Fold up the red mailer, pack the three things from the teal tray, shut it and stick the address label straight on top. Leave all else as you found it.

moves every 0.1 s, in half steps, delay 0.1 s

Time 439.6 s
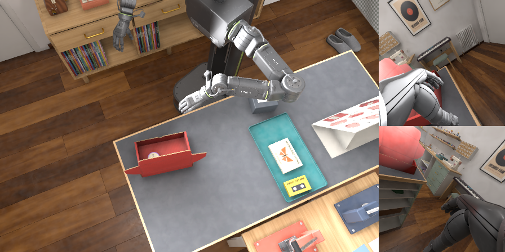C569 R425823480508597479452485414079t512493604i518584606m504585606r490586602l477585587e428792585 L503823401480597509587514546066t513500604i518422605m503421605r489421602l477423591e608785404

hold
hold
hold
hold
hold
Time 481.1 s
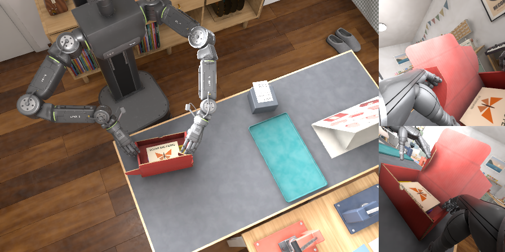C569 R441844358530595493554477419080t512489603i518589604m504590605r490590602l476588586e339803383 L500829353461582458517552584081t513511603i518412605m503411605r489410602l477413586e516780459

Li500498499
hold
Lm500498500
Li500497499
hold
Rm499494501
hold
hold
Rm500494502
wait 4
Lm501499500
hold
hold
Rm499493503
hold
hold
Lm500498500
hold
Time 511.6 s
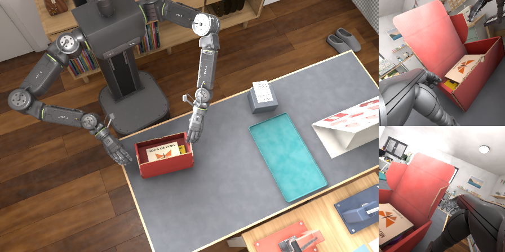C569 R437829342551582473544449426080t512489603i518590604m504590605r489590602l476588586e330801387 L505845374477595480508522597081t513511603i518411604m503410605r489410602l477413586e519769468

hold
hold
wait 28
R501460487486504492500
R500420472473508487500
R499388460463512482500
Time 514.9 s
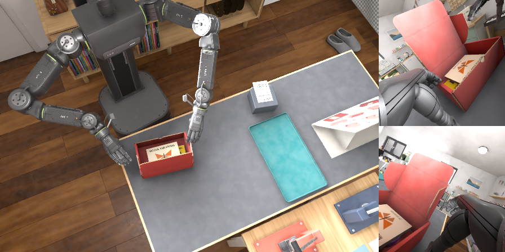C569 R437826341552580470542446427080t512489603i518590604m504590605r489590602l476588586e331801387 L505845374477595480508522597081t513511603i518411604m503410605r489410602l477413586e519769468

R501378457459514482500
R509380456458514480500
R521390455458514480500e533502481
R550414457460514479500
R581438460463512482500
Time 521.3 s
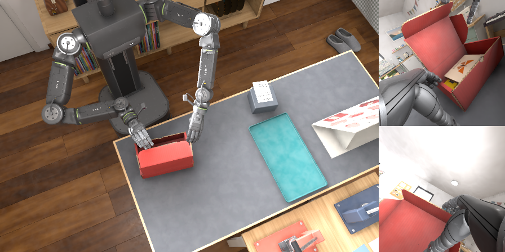C569 R464811350557548434517414452080t512489603i517589604m503589605r489590602l477588586e359817380 L505845375477595480508522597081t513511603i518411604m503410606r489410602l477413586e519769468

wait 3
Lm498500500
R494494507t500504501i500493501m500495500r500496500l500497502 L500504500504502499500t500492501i500508501m499504500r500504500l500503502
R477474530t500509501i500488501m500490500r500490500l500493504e481482496 L503490503501504497500t500486501i500514501m500510499r500509500l500508504
R464456550504498500500t500512501i500486501m500487500r500488500l500491504 L507478506495512498500t500485501i500515501m500512500r500512500l500510505
R467446547515498505500t500505501i500499500m500499500 L507474506483524494500t500487500i500514500m500512500r500511500l500509504
R480448527529498508500t500515501i500494501m500497501r500493500l500494502 L506478504471534492500t500487500i500513500m500512500r500512500l500509502
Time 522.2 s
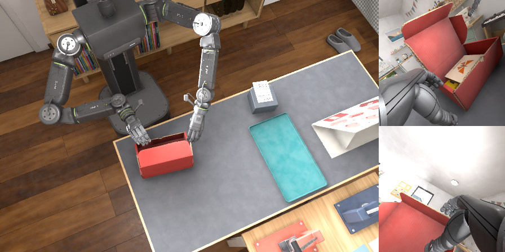C569 R460807354558549435517415451065t513500605i517576605m503578605r490580602l477580590e357815380 L506843374477595480512524596061t513496604i518426605m503420605r490421602l477421590e520768469

R499458498541496512500t500503500i500497500m500496500r500499500 L509488501464542490500t500487500i500512500m500512500r500512500l500511501
R514466475551496515500t500501499i500497499m500495500r500497500 L511494496460544490500t500493500i500505500m500512500r500512500l500512500
R522470462555494515500t500497499i500502499m500499500l500499501 L512498493458546491500t500496500i500505500m500511500r500510500l500509500
R523470459558494516500t501515499i500493500m500496500 L510498494455546489500t500497500m500505500r500505500l500504500
R521470460558494516500t500501500i500499500m500498500e538446487 L509498496455546489500t499500500i500500501r500503500l500502500
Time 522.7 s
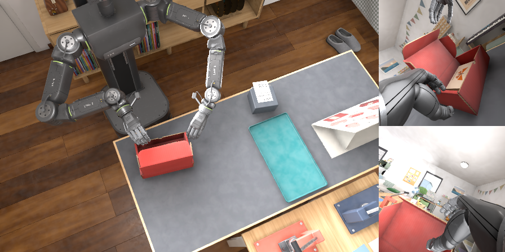C569 R461800352553572455526436428058t513504605i517575605m503576605r490575602l477576591e358806378 L507841373475590463542544579032t513484605i518439605m503438605r490438602l477437592e527781475

R521472460560494516500e545442489 L509498496455548489500t500494499i500503500m500501500
R523472459559494514500e541430490 L509500495456548491500t500499500i500501500m500502500
R525474458559494514500 L504506494460544492500t501493499i500505499
R524474456557496514500e553416499 L497518493467536493500t500501500i500499500
R524478452553496514500e561422502 L491530493476524494500
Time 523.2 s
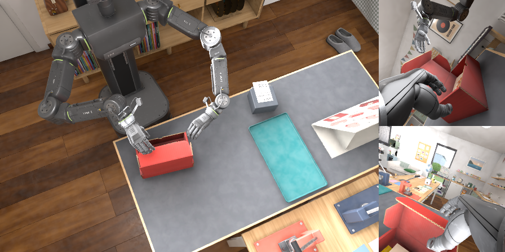C569 R466796344545589492534474410055t512505605i517573605m504573605r490574602l477576592e366794376 L509841371466578447566560545024t513478604i518443605m503440605r490440602l477438592e526797472

R524490441543498511500e562440506 L490536497486514497500
R522504436531498507500 L492534501
R514510454 L494524502
R507508474 L496514501
Li501504499
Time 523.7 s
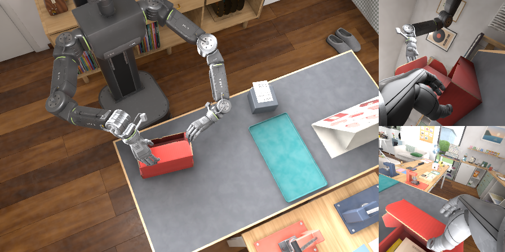C569 R471795335539591516538500407056t512505605i517573605m504573605r490574602l477576592e378783376 L508846370462573444570562534030t512481604i517436606m503440605r490440602l477438592e522803468

Li501506499
R497502499 Li501507499
Ri500498500m500499500l500499500 Li501508499
R497516499t500506500i500493500m500493500r500494500l500493500 Li502509500
R499536496t500511500i500489500m500489500r500489500l500489500
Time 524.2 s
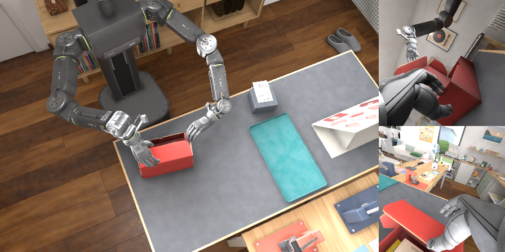C569 R471795334539591516537500407055t512505605i517572605m504573605r490574602l477574592e379783376 L508846370462573443570563534030t512481604i517436605m503440605r490440602l477438592e522804467

R499552496i500495500m500495500r500490500l500496500 Li502510499
R499558498t500504500i500495500m500495500r500495500l500496500 Li501511499
R495552510t500503500r500497500
R491546527t500505499i500496500 Li501512498
R487540539t501512498i500494499m500496499 Li501512498
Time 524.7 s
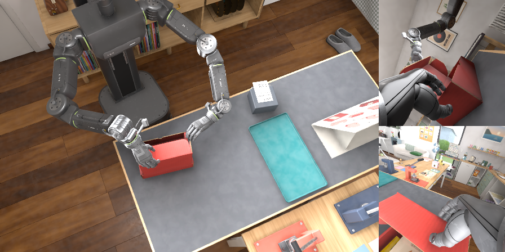C569 R471805334539591515537500407036t513514605i517562605m504563605r490563603l477565592e377788376 L508846370462573443570563534029t512481604i517437606m503440605r490440602l477438592e522804467

R486540546t500508498i500496499m500497499r500498499l500494500
R485538544495500498500t500506499m500497499l500493500 Li501513497
R487538544486498497500t499506499i500496500m500497500l500494500e461520500
R490530534485498495500i500495500e466512500
R493520522t499504500i500497500m500498500e483510500 Li501514497
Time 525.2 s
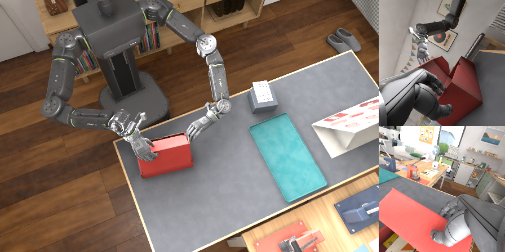C569 R468812343541591511537495407027t514520604i518560605m504560605r490561602l477558592e370793375 L508846370462573443570563534029t512481604i517438606m503440605r490440602l477438592e522804467

Rt499502500i500499500m500499500e494506500
Rt499500500
Ri500501500r500501501 Li501514497
Rt498499500m500501500 Li501515497
R500506504496500501500t498499500
R496516517489502498500t498498500r500499500
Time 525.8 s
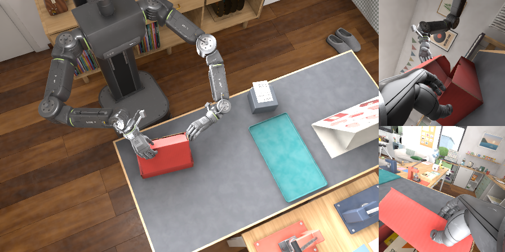C569 R468813344542590509538492408028t514519604i518560605m504560605r490562602l477557592e367794376 L508846370462573443570563534029t512481604i518438605m503440605r490440602l477438592e522804467

R494528528479502495500 Li500516496
R490536536471502492500
R489542538467500491500t499500500
R490548540464500490500m500498500r500499500 Li501516496
R492554542462500489500t499504500i500495500m500496500l499500500
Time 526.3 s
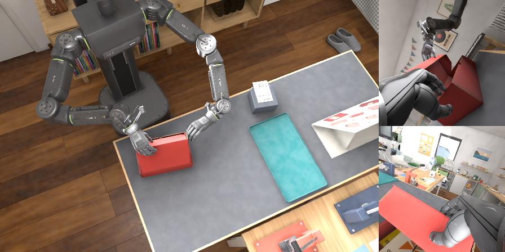C569 R466817348545589495536477410034t514516604i518563605m504563605r490563602l477559592e363797376 L508845370462573443570563534028t512481604i518439605m503440605r490440602l477438592e522804467

R495554538456500487500t499509499i499490499m500494499 Li500516496
R497554536454498488500t499510499l500499500e485552510
R499552530454498488500t499509498r500498499e489550511
R500544522457498489500t499509498r500498499
R499538515462500489500i500492499l500499500
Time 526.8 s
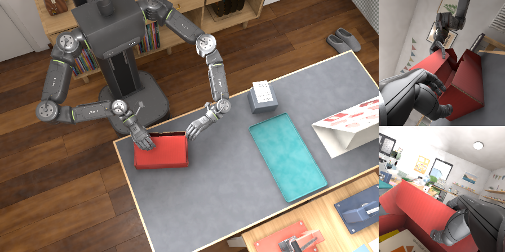C569 R464825355552579468532447422030t514520604i517563606m504561605r490561602l477558592e358807378 L507845370462573443570563534028t512481604i518440605m503440605r490440602l477438592e522804467

R499534509470498490500t500505499i500495499m500498500 Li500517496
R499526503482498492500t500502499i500496499m500499500
R499518498492498495500t500499500i500497499
R500510496i500498500r500501500
Rt500500501
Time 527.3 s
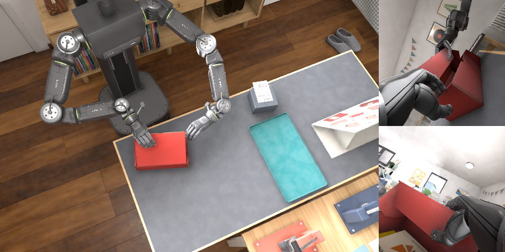C569 R464830357556569453530431434029t514519604i517562605m504560605r490560602l477557592e358813380 L508845370462573443570563534028t512481604i518439606m503440605r490440602l477438592e522804467

Rt499500500
Rm499500500
Rr500501500
R500504494t499501500 Li499518495
R499502496506504498500m501500500
